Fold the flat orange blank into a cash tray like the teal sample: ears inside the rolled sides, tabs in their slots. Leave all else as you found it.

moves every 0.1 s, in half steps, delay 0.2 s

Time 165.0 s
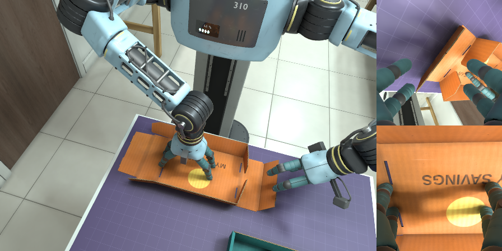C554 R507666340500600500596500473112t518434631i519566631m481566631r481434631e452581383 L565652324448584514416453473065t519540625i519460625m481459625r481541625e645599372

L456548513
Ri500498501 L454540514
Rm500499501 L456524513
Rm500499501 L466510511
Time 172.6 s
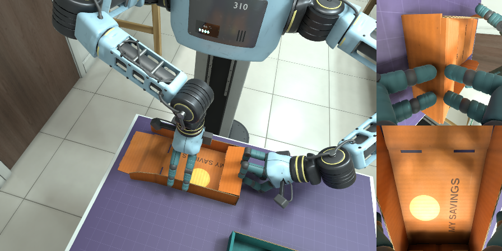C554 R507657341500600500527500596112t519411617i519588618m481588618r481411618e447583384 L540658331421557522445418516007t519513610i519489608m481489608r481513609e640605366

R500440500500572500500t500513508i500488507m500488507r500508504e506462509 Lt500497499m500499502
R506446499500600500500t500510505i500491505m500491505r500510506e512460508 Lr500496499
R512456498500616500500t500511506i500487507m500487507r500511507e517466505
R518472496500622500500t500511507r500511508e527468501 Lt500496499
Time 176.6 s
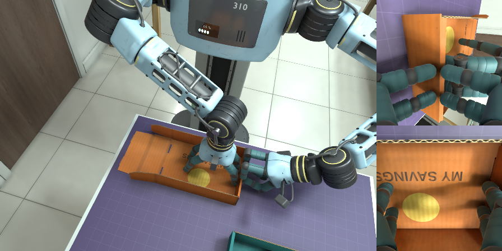C554 R524663335500600500596500473111t519435631i519562632m481562632r481434631e467582378 L540658331421557522445418516004t519509608i519489610m481489610r481509608e640605366

R496504503500500500500i500508497m500508497 L498522502
R493502504i500508497m500508497 L496524503i500500499r500498500
R489498504i500508497m500508497 L496522503
R483494506i500507497m500507497 L496522503t500499501i500501498
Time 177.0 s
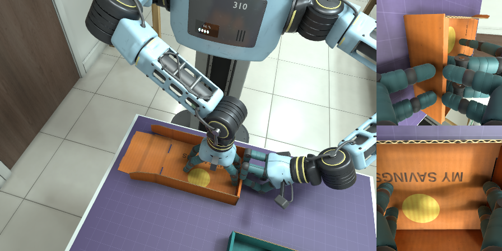C554 R523664335500600500596500473112t519435631i519564632m481564632r481434631e467582378 L540659331421557522445418516007t519511608i519488611m481489610r481511608e639605366

R481490506i500506497
R479488506 L496516503t500500501i500502499m500501499r500498500
R482488504i500497501m500497501 L496506503t500498499i500504498m500504497r500497499
R484484503i500495502m500495502e489484506 L496494503t500496498i500505497m500506496r500495498
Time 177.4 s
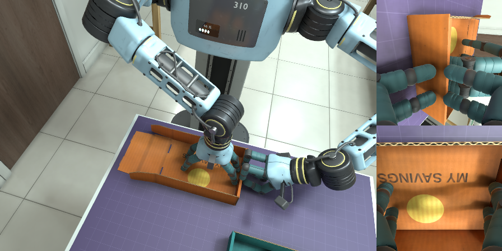C554 R522663336500600500596500473112t519435631i519570629m481570629r481434631e465582379 L541660330421557522446418516008t519513609i519489609m481489610r481513608e639606366

R484468503e489478508 L496480503
R478448503e482470514 L499470504500500498500t500498499i500501499m500501499r500497499
R455430501502500500500i500498501e462466522 L497450505498500490500t500501501i500499501m500498501r500501501
R424420497504500499500e441466531 L491434506494500481500t500503501r500503501
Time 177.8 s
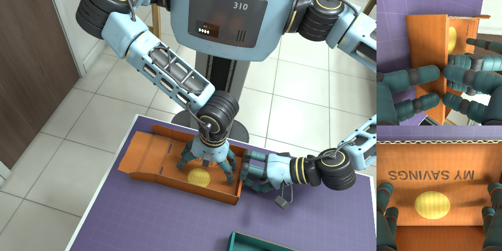C554 R519661336500600500596500473112t519435631i519568630m481567631r481434631e462579380 L540659330421557522445418516002t519511607i519493607m481493606r481511607e639605366

R392430494506500499500e427476533 L479432508491500467500t500512501i500486502m500486502r500513502
R374448491506500499500e422488537 L466446511488500460500t500507501i500491502m500491502r500508502
R363470488508500498500e422500537 L458462513486500452500t500513503i500483503m500484503r500514504
R359484488508500498500e428508535 L452472516485502446500t500506502i500493500m500493500r500506500
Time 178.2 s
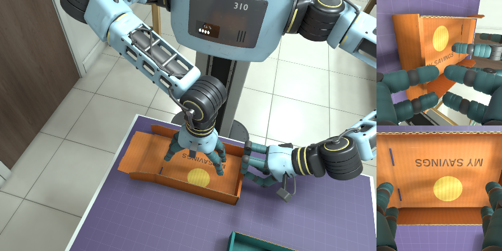C554 R509649336500600502596500473112t519435631i519566631m481567631r481434631e454574384 L539650331426564521438423517009t519515608i519490608m481489608r481514608e639601365

R357492489508500498500e434512534 L450478516484500442500t500513508i500485507m500485508r500516509
R359500488508500498500e441520531 L448484517481500439500t500507507i500492506m500492506r500509508
R369504490508500498500e454520524 L448490517481498437500t500511509i500486511m500485511r500514513
R388510491 L450494516481500439500t500509507i500490508r500510509
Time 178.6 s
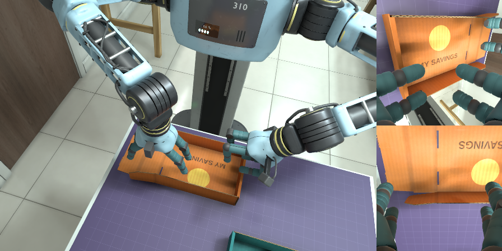C554 R487645333502600506596500473112t519435631i519566631m481567631r481434631e441574390 L533645333448584516419446523035t519527613i519476611m481476611r481526612e630593357

R415516493504500501500 L454498516482500442500t500517512i500480514m500481514r500517512e370438466
R444518497 L462500514484500450500t500509509i500492510m500492510r500508508e377448479
R471514500 L471504510486500462500t500512506i500485507m500485507r500515505
L481508508490500473500t500519503i500483504m500483504r500516503
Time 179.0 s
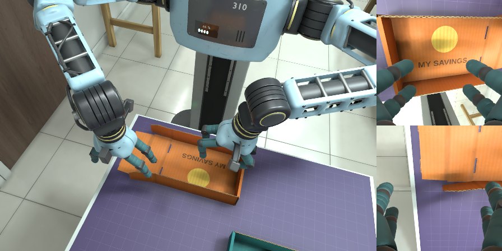C554 R466647331503599510596500473112t519435631i519566631m481567631r481434631e433578395 L524645335484599506405483527073t519545627i519456627m481456626r481545628e605580348

R498502500 L489506506495500485500t500517501i500484502r500517501
Li500488500m500488500
Lr500505499
hold
